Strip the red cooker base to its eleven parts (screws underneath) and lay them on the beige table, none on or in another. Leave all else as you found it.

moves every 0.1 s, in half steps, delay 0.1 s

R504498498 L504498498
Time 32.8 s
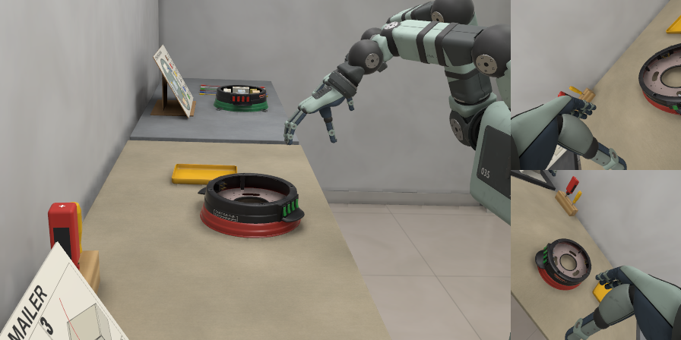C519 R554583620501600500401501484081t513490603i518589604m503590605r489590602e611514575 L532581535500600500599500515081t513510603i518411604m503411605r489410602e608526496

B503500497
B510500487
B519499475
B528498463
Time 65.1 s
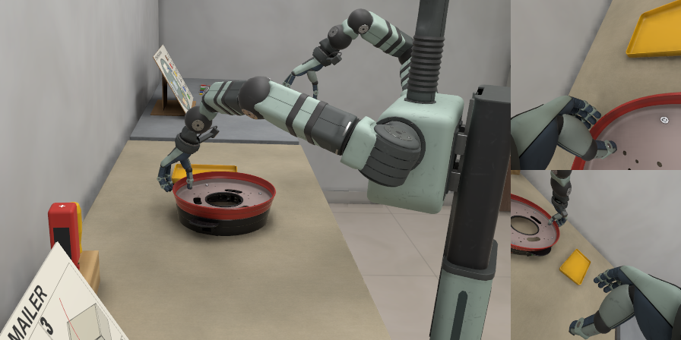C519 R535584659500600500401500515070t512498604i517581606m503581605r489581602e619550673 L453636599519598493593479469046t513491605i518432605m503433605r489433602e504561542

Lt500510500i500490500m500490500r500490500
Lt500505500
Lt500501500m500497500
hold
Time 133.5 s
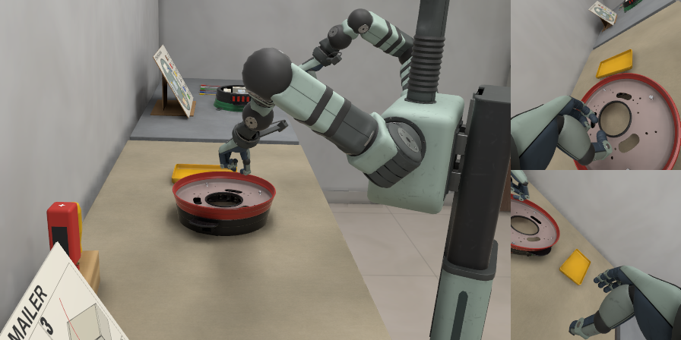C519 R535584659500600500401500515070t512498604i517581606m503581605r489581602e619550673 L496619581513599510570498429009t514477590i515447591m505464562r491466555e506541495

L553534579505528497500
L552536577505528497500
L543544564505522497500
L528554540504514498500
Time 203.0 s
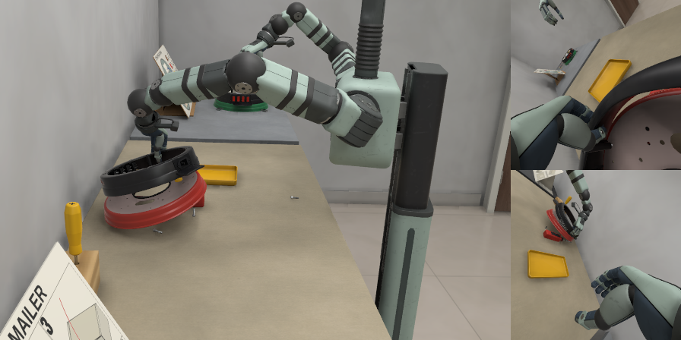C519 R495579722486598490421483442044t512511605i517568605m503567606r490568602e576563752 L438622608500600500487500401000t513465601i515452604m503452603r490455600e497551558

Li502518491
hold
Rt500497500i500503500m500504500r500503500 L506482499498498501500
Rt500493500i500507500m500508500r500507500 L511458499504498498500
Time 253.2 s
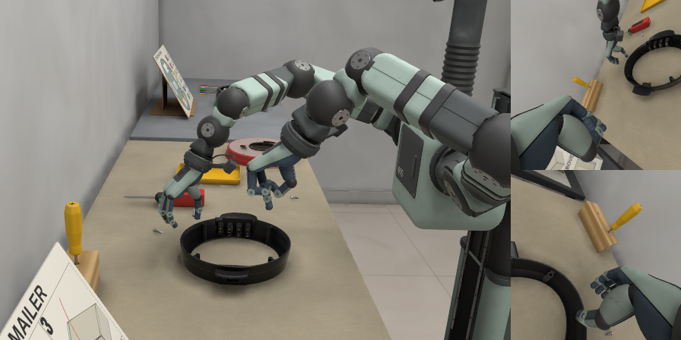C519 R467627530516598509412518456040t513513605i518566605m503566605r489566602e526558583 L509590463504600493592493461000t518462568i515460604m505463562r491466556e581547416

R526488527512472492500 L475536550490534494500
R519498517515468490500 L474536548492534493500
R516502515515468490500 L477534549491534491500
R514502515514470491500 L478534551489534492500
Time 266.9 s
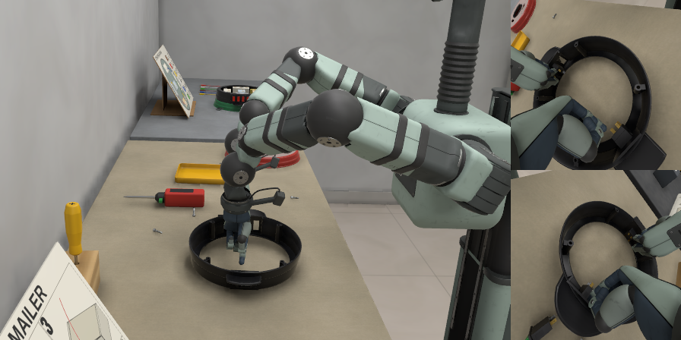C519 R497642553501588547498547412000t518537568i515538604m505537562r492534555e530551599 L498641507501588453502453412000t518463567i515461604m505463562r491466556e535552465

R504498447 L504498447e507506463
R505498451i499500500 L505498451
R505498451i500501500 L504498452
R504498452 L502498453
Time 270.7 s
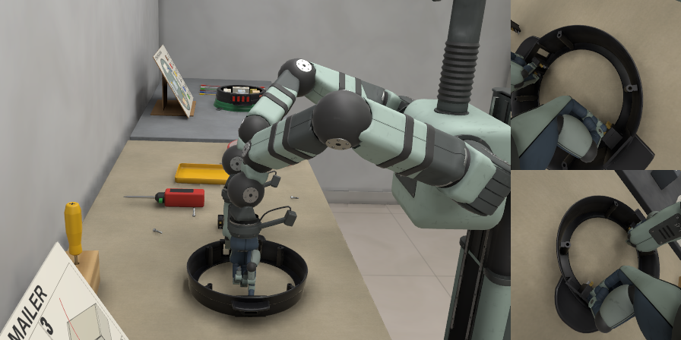C519 R497645531501588547498547412000t518537568i514540605m505537562r492534555e527556580 L503645482506575434506434425000t518463567i515461604m505463562r491466556e537551460

L504502471
L504502467i499499500
Ri501494498 L504506463i500501500
Ri501493498 L503506470
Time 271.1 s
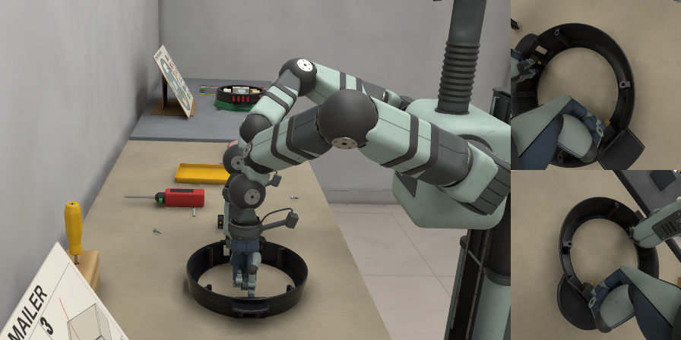C519 R497645531501588547498547412000t518537568i514541605m505537562r492534555e527556580 L504645476506574434507433426000t518463567i515461604m505463562r491466556e538550456

L505500487i499498501
hold
hold
hold
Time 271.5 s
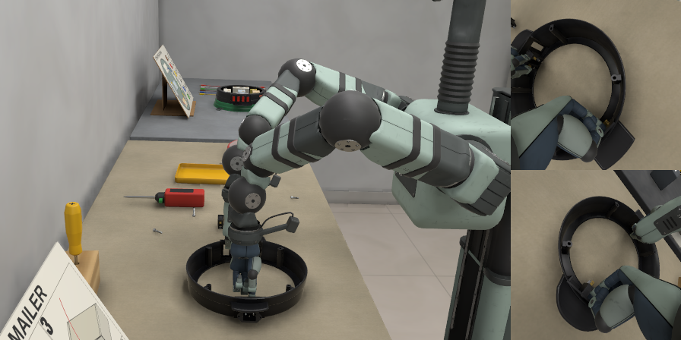C519 R497645531501588547498547412000t518537568i514541605m505537562r492534555e527556580 L504645475506575434507433426000t518463567i514460605m505463562r491466556e539550455

L500498520500500500500
Ri501495498 L498492543504500500500
R502498504 L498476538519500502500
Ri500497499 L500458520530500503500
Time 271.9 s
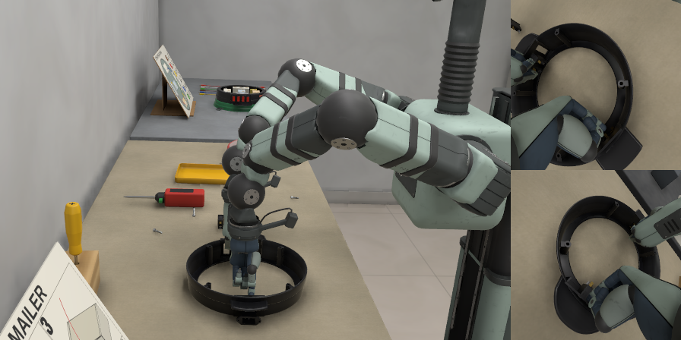C519 R497645531501588547498547412000t518537568i515538604m505537562r492534555e527556580 L503644481506577436507436424000t518463567i514459605m505463562r491466556e538550457

Ri500497499 L504452503537500503500e535498428
R504496498 L503454496537500504500
Ri500498499 L503466496537500504500
R502498504i500499499 L502480499537500503500
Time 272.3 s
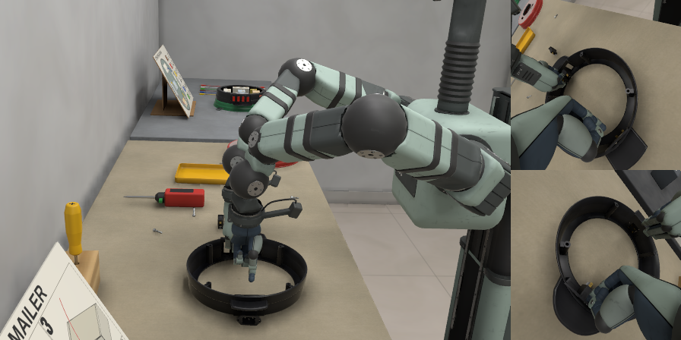C519 R497645531501588547498547412000t517537567i515537603m505537562r492534555e527556580 L503635482503591459509459409000t518463567i514459605m505463562r491466556e545548443

R500498520 L502494499537502503500
R499498536i500499500 L503502496537500504500
R498498543 L503504496537500504500
R498498543i499500500 L503506496537500503500
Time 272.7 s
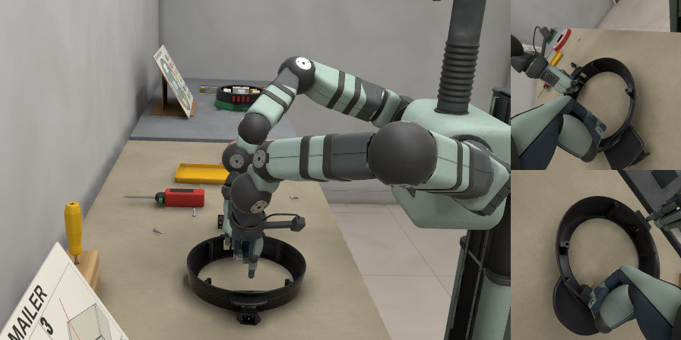C519 R497645537501588547498547412000t517537568i515538604m505537562r492534555e527555585 L503634482501600490509490401000t518463567i514459605m505463562r491466556e555557427

R499498545i500501500 L501506497530500503500
R497498546i499502501 L502504499523500502500
R498498543 L503502501513500500500
R498498543
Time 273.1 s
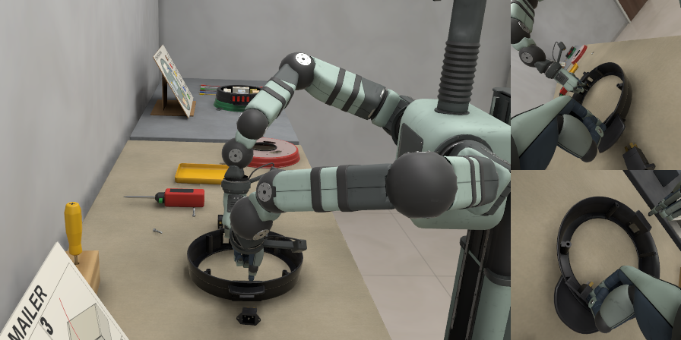C519 R496645546501588547498547412000t518537568i515539604m505537562r492534555e527554591 L503636482499600508509508401000t518463567i514459605m505463562r491466556e558562422

R498498538e501506526
R500498529i500501500
R502498514
hold
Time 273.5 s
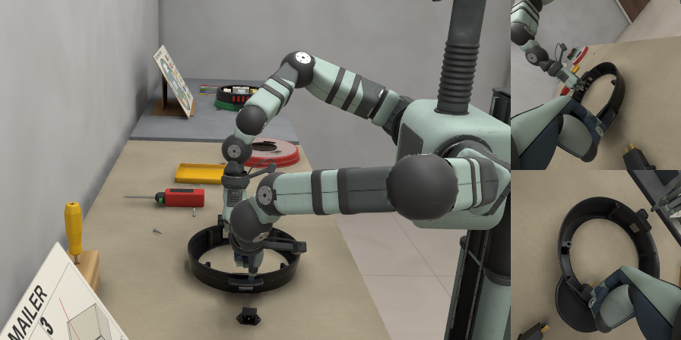C519 R496645553501588547498547412000t518537568i515540604m505537562r492534555e528554597 L503636482499600508509508401000t518463567i514459605m505463562r491466556e559563421

hold
L496512502500502500500
R501498502 L493526503500506500500
L491528504
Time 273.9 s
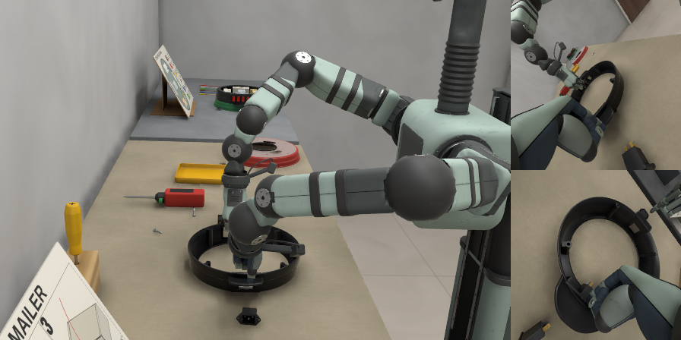C519 R496645553501588547498547412000t518537568i515539604m505537562r492534555e528554597 L503638482500600509508509401000t518463567i514459605m505463562r491466556e558563422

R502500499 L495522503500504500500
R503500492i499502500 L499512503
R505498482
R506498480
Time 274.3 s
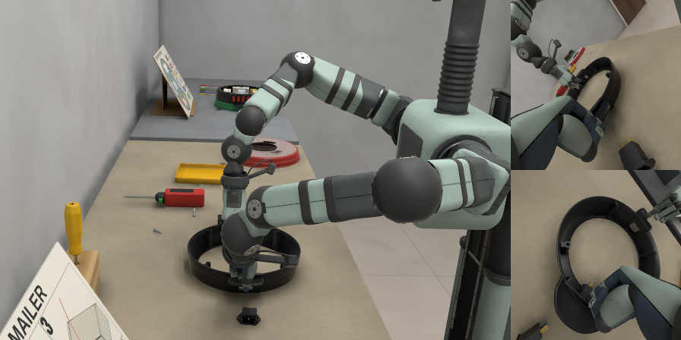C519 R495645551501588547498547412000t518537568i515539604m505537562r492534555e528554596 L501642483500600509505509400000t518463567i514459605m505463562r491466556e555565424

R504500480
R503500479
R504500480
R505500482
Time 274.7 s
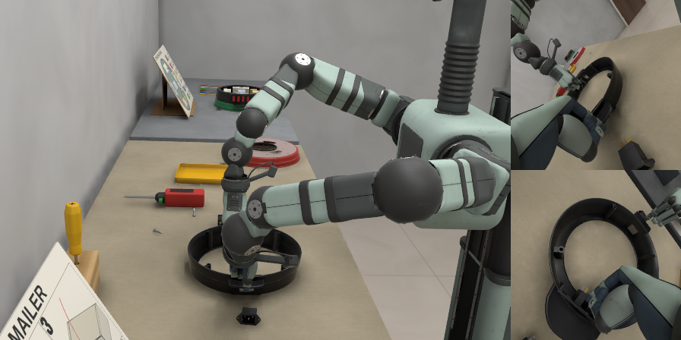C519 R496645546501588547498547412000t517537568i515539604m505537562r492534555e527554592 L501642482500600509505509400000t518463567i514460605m505463562r491466556e555565424

R504500485
R503500492i500501500
hold
hold
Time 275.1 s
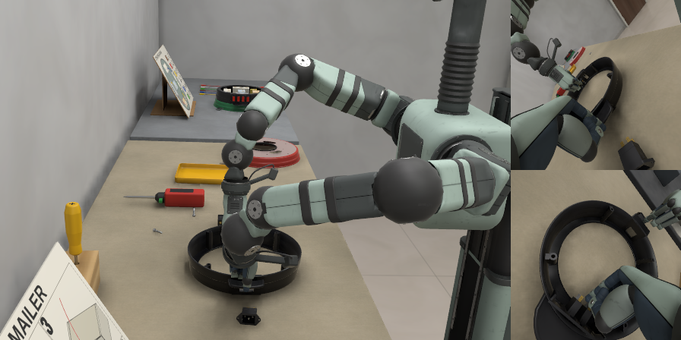C519 R496645543501588547498547412000t517537568i515538604m505537562r492534555e527555590 L501642482500600509505509400000t518463567i514460605m505463562r491466556e555565424

Ri500501500
Ri500501500
R502498499503496501500 L503486501494498501500
R503498492512488501500i499503501 L504466498485496501500
R500498487518486500500 L503460505475494499500e490466520
R496500486521488501500 L499470521470496497500
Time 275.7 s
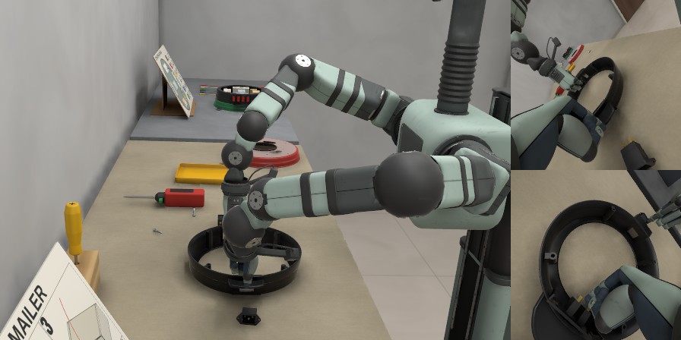C519 R496645543499586551502551414000t517537568i515538604m505537562r492534555e527554586 L501639482500600503506503400000t518463567i514459605m505463562r491466556e555562424

R492502493521492501500 L493482537466498498500
R488504499517496503500 L491490546466498498500
R492502502512500501500 L490496549466500498500
R498500501504500500500 L490498549465500497500
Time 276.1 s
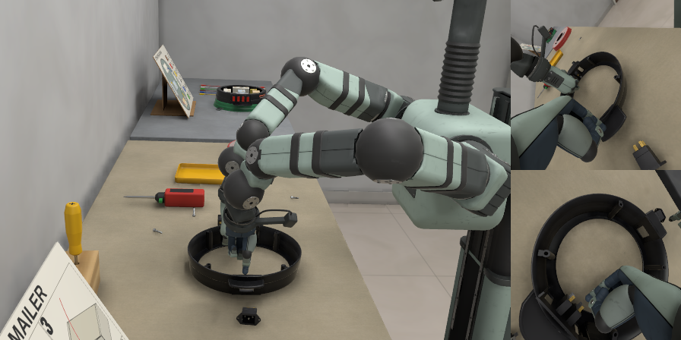C519 R494646541494577563507564423000t518537568i515539604m505537562r492534555e528555571 L500634489502597476509476403000t518463567i514459605m505463562r491466556e546552440

L493506545468500498500
L494518543472500498500
L497530526481500498500
L500534504
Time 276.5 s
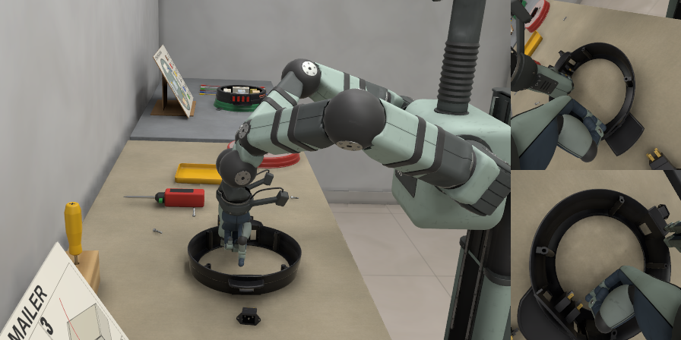C519 R493646541495577564507564424000t518537568i515539604m505537562r492534555e528555571 L498636497504590456508456410000t518463567i514459605m505463562r491466556e539549455

L503526492
L504512494
hold
hold
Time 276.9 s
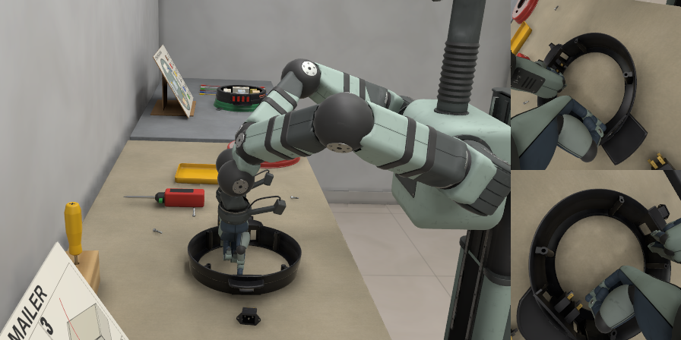C519 R493646541495577564507564424000t518537568i515539604m505537562r492534555e528555571 L497642496504588454508453412000t518463567i514459605m505463562r491466556e537551458

L501498502
hold
hold
R503500512 L500498496
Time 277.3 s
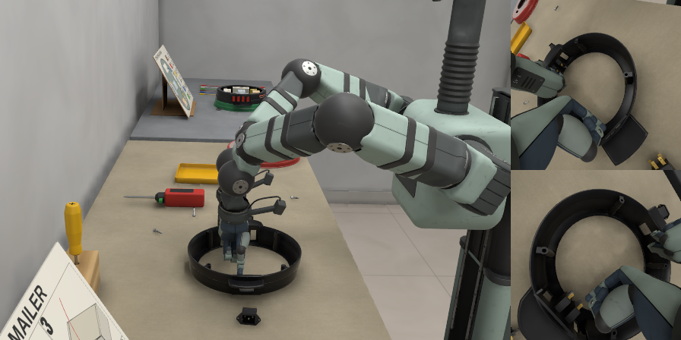C519 R493646541495577564507564424000t518537568i515539604m505537562r492534555e528555571 L497642497504589454508453412000t518463567i514459605m505463562r491466556e537551458

R504500522 L498498490
R501498526
R500498524
R499498525 Li500501500
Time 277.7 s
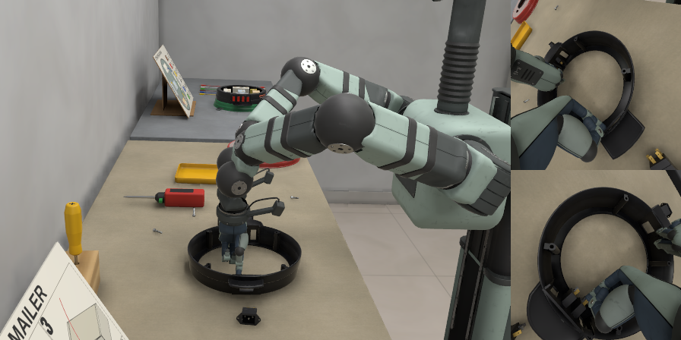C519 R493646544494577564507564424000t518537568i514541605m505537562r492534555e528554574 L497641495504589454507454412000t518463567i514459605m505463562r491466556e537551457

R498500528
R499502531 Li501504499
R499502529i500498499
R500498522i500501500 Li501504499
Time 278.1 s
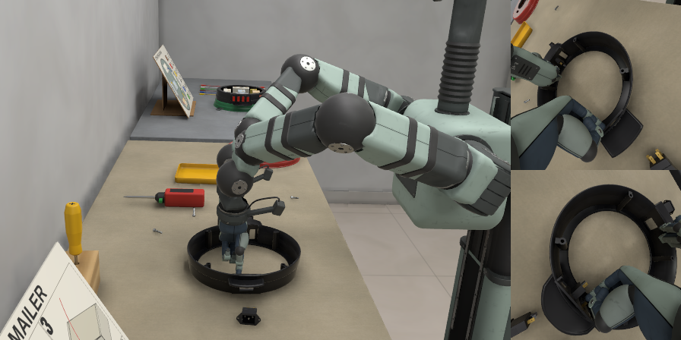C519 R493646550494577564507564424000t518537568i514540605m505537562r492534555e528553579 L497641495504589454507454412000t518463567i514458605m505463562r491466556e537551457

R502498519
Ri500501501 Li500503499
Ri500502501
R502498504
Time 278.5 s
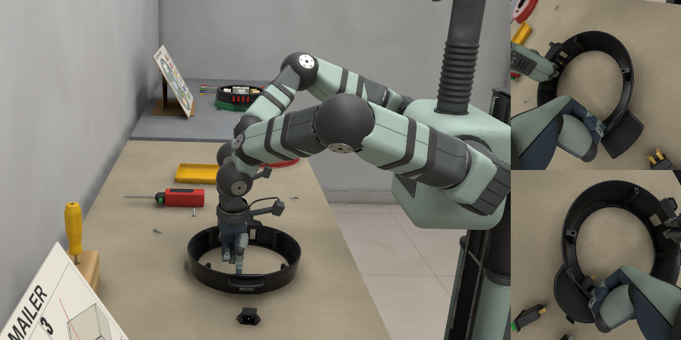C519 R493646553494577564507564424000t518537568i515540604m505537562r492534555e528552581 L497642495504589454507454412000t518463567i515459605m505463562r491466556e537551457

hold
hold
Ri500499500
R503500496 L504498500
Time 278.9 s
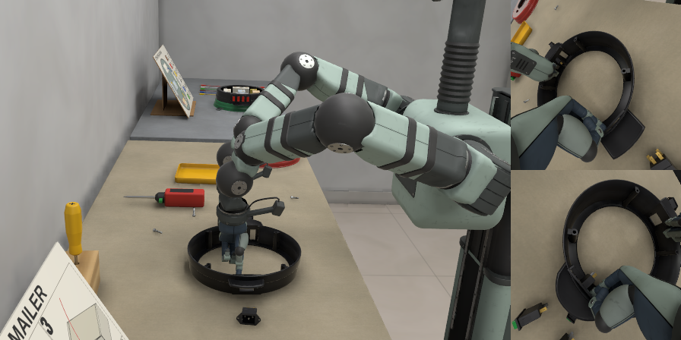C519 R493646553494577564507564424000t518537568i515542605m505537562r492534555e528552581 L497641495504589454508453412000t518463567i514460604m505463562r491466556e537551457

R504500476i500498499e498512481 L513498505
R508498456e497516466 L524498509
R516498450 L527498505i500499500
R525498455 L524498500
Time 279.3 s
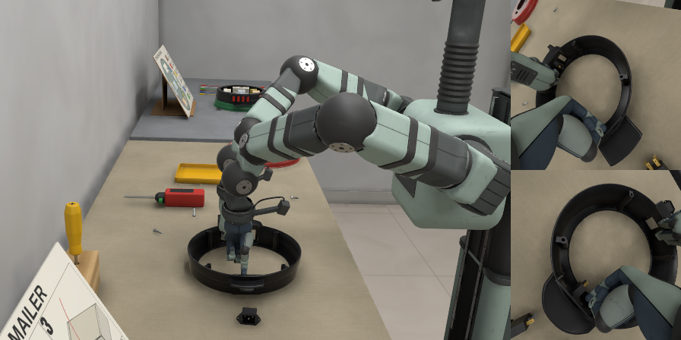C519 R494646545495577564507564424000t518537568i515539604m505537562r492534555e528554575 L500641496504589454508453412000t518463567i515461604m505463562r491466556e538551456

R530500475i500501501 L515498499
R529500495 L505498502
R517498503500502500500
hold
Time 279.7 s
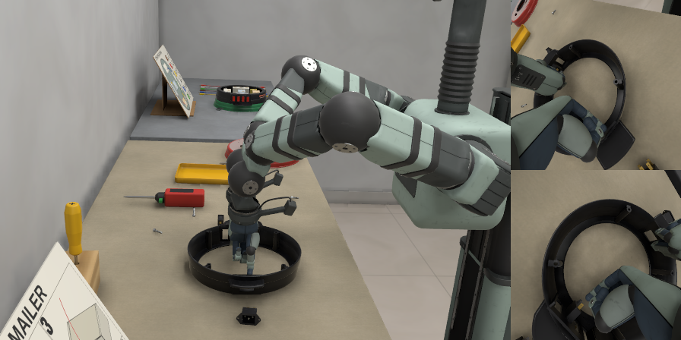C519 R499646542495576564506564424000t518537568i515541605m505537562r492534555e528553574 L502641496504589454508454412000t518463567i515462604m505463562r491466556e539550455

R503500501
hold
hold
hold
R502498513 L504500498e496510497
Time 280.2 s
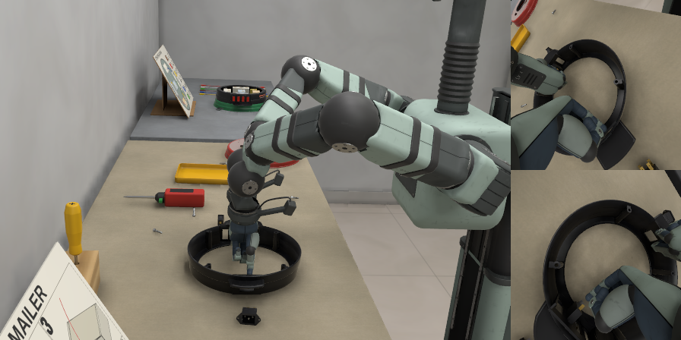C519 R499646542495576564506565424000t518537568i515540605m505537562r492534555e528553574 L502641496504589454507454412000t518463567i515462604m505463562r491466556e539550455

R501498521500498500500 L504502494498498501500
R500498522 L505502496
R500498522
R499502527 L504500498i500498501
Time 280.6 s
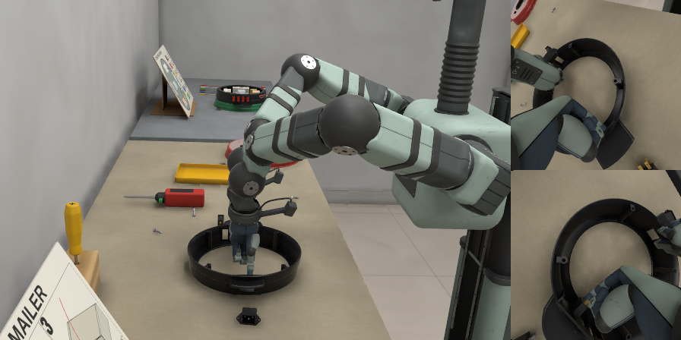C519 R499645544494577564507564424000t518537568i514542605m505537562r492534555e528552577 L502642496504588453508453412000t518463567i515461604m505463562r491466556e538551454

R499504531 Li499498501
R499502527i500498499
R500498522i500499500 Li500499500
R500498520
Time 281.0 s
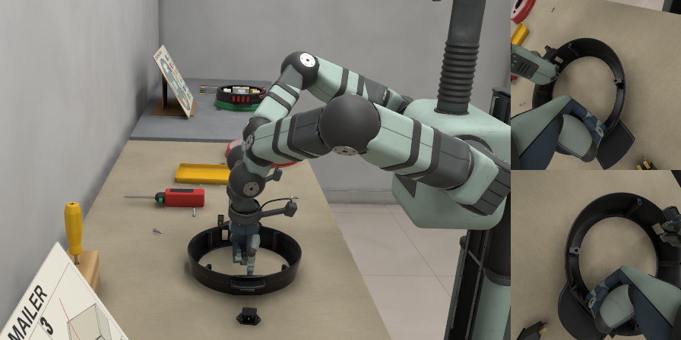C519 R499646550495576564507564424000t518537568i515540605m505537562r492534555e528552581 L502642495504588453508453412000t518463567i514460605m505463562r491466556e539551454

R501498517i500499500
R501498511i500499500
Li500499500
hold
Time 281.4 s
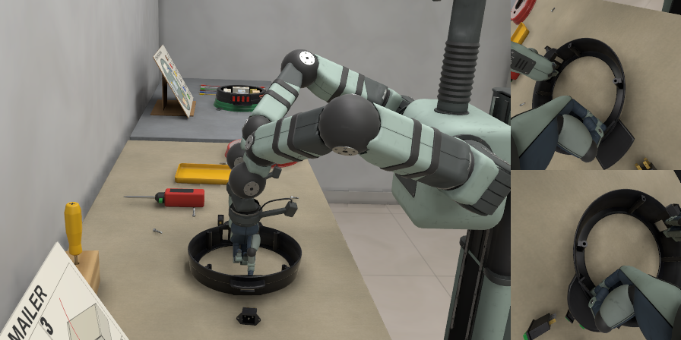C519 R498646553494576564507564424000t518537568i514541605m505537562r492534555e528551583 L503642495504588453508453412000t518463567i515461604m505463562r491466556e539551454

Li499499500
hold
hold
R507498477
R508494452498500501500
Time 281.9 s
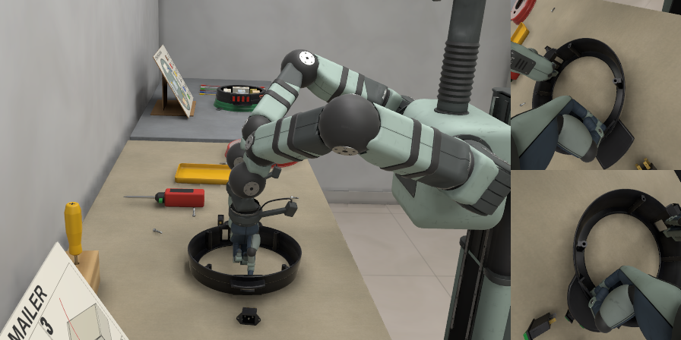C519 R498646551495576564507565424000t518537568i514540605m505537562r492534555e528551582 L503642495504588453508453412000t518463567i515461604m505463562r491466556e539551454

R507474446494500501500
R506450453487500500500i500501500e506486499 L502498499i500499500
R504422471479500497500e511472532
R499406498471500496500e516464561 L502498499
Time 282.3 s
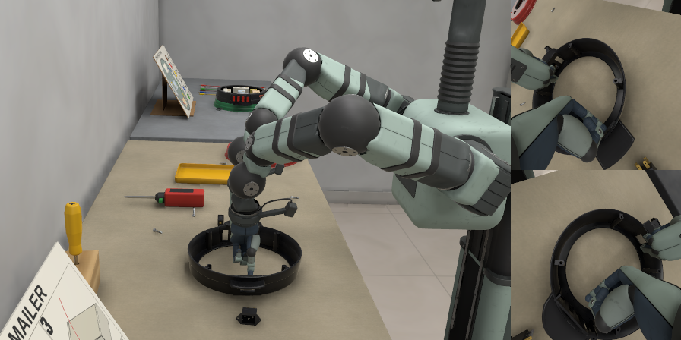C519 R499638541495581559507559419000t518537568i515539604m505537562r492534555e529549579 L502642495504588453508453412000t518463567i515461604m505463562r491466556e539551454

R486416531468500498500 L504498485
R471438560468500498500i500501501 L506498471
R461460581470500497500 L505492478
R455476592470500497500 L502478495i499498500
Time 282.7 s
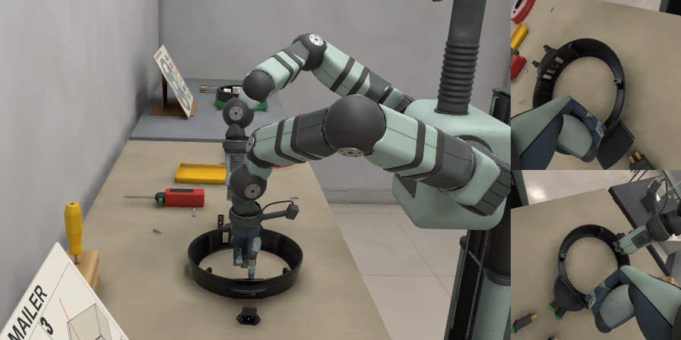C519 R494622549496592538508538408000t518537568i515539604m505537562r492534555e534543597 L503641491504588453508453412000t518463567i515461604m505463562r491466556e540551451

R454484595472502498500 L502448508
R455486597472502498500 L502422513500498500500i500499500
R456486594472500498500 L504410505504490503500
R455488592475500499500 L507412492507480506500
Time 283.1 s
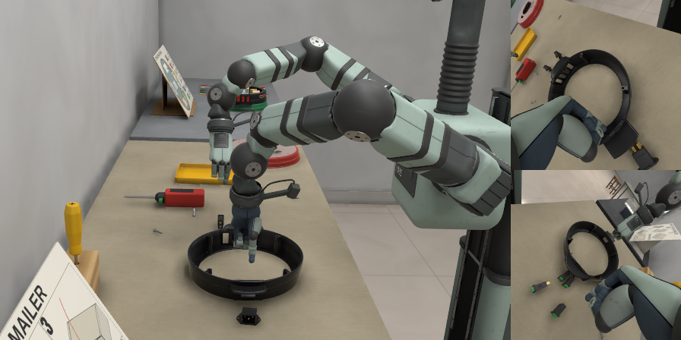C519 R483619572499599514507514401000t518537568i515540604m505537562r492534555e539548618 L503626493505589454512454412000t518463567i515462604m505463562r491466556e545542450

R455492588481500498500 L508430480508472507500i500499500e535482461
R455498583486500498500 L509448476511468508500i500499500
R455506577490502498500 L509458473511466510500i500499500
R456512574494502501500 L508462474511464510500i500499500
